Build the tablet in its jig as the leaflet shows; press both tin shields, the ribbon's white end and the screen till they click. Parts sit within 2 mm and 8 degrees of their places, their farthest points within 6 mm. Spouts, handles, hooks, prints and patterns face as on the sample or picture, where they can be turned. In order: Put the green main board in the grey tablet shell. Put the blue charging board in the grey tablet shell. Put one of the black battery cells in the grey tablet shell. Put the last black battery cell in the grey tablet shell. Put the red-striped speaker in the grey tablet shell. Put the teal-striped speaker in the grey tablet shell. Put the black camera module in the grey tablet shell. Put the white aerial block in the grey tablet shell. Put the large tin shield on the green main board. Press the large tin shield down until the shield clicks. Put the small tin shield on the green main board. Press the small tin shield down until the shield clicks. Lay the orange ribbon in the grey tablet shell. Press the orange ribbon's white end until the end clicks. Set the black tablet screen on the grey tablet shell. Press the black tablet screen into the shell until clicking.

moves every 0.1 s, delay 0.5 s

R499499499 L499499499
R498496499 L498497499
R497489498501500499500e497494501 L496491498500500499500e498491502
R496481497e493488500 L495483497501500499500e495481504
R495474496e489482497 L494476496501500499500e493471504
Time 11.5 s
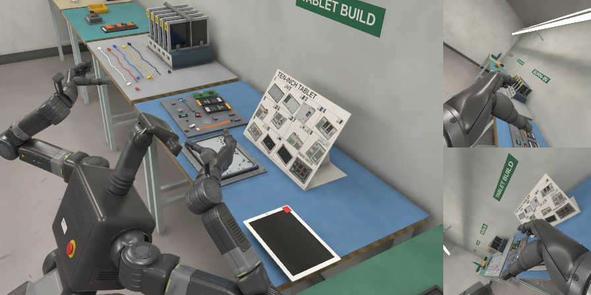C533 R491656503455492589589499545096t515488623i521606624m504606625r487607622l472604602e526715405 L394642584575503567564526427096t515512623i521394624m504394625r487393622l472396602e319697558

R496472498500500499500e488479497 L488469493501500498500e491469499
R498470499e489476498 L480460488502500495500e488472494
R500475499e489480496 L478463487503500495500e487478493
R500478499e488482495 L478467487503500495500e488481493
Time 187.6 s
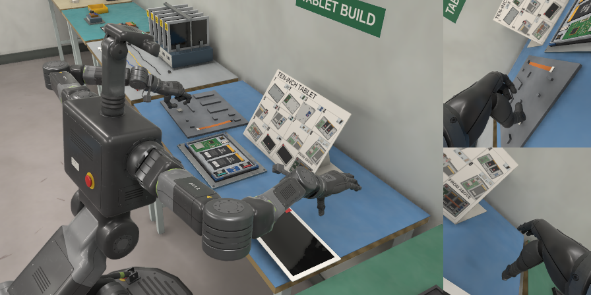C533 R582693482537591520572458555096t515488623i521606624m504606625r487607622l472604602e503641397 L458703642523592531405528486013t517473606i517433608m506457574r490460566l478461560e346660620

L496510516487487506500
L496509514488488507500
L497508510491490506500
L499504506494494503500
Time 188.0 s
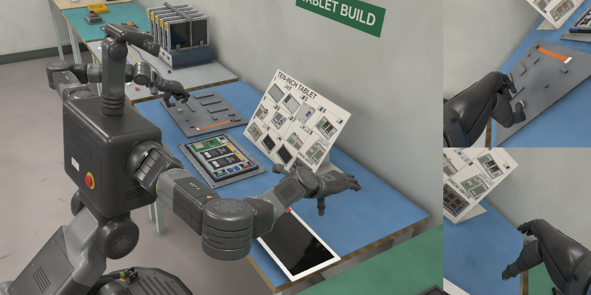C533 R582693482537591520572458555096t515488623i521606624m504606625r487607622l472604602e503641397 L455707651512598518409518463013t517473606i517433608m506457574r490460566l478461560e349660622

L499501503497497501500
L499500501
hold
hold
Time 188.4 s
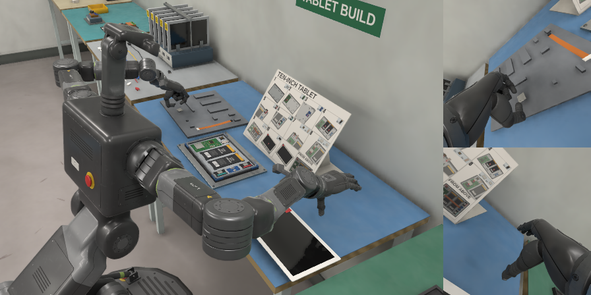C533 R582694482537591520572458555096t515488623i521606624m504606625r487607622l472604602e503641396 L453711656501600503415502447013t517473606i517433608m506457574r490460566l478461560e355659625

hold
hold
hold
L501500500
hold
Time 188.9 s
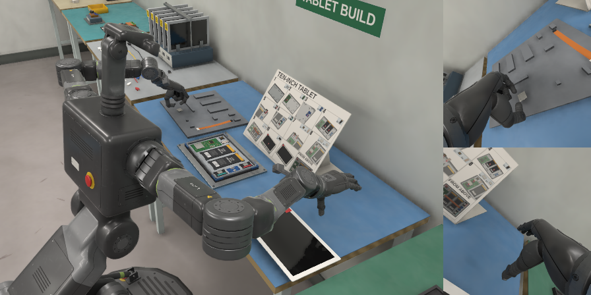C533 R582693482537591520572458555096t515488623i521606624m504606625r487607622l472604602e503641396 L453711656500600500417500445013t517473606i517433608m506457574r490460566l478461560e356659625

hold
L499499500
hold
L500500499
L503502499
L505505500
L506507500
L505508500
L502508500
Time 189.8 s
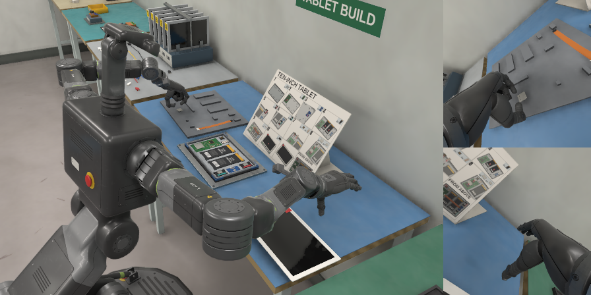C533 R582693482537591520572458555096t515488623i521606624m504606625r487607622l472604602e503641396 L453711656500600500417500445013t517473606i517433608m506457574r490460566l478461560e356659625

L500506500
L499504500
L500502500
hold
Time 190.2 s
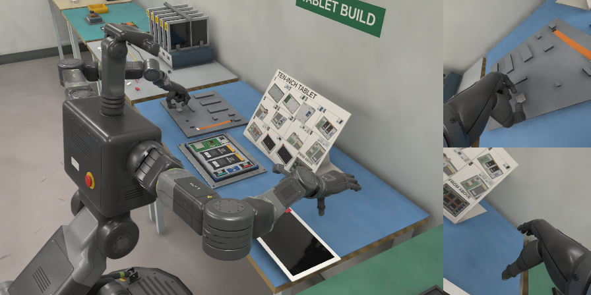C533 R582693482537591520572458555096t515488623i521606624m504606625r487607622l472604602e503641396 L455714656500600500417500445013t517473606i517433608m506457574r490460566l478461560e358660626

hold
L499499500
hold
hold
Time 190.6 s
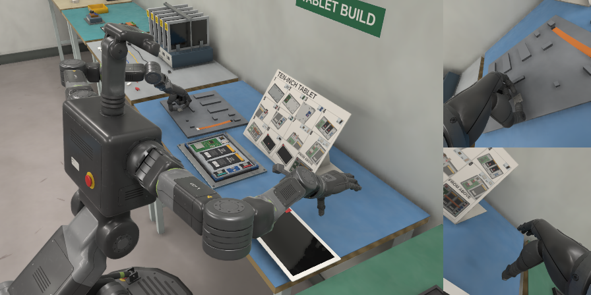C533 R582693482537591520572458555096t515488623i521606624m504606625r487607622l472604602e503641396 L455716656500600500417500445013t517473606i517433608m506457574r490460566l478461560e358660626

hold
Lt500496500i501505500
hold
Lt500496500i501505500
Li500505500
Lt500498500i500505500
Lt500498500i500505500
Lt500497500i501505500
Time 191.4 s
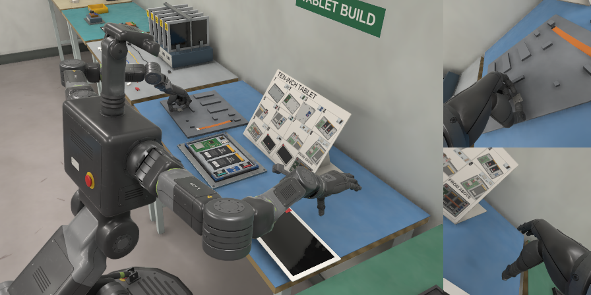C533 R582693482537591520572458555096t515488623i521606624m504606625r487607622l472604602e503641396 L455716656500600500417500445010t517471606i518435608m506457574r490460566l478461560e358660626

Lt500497500i501505500
Lt500497500i500500499
Lt500497500
Lt500497500
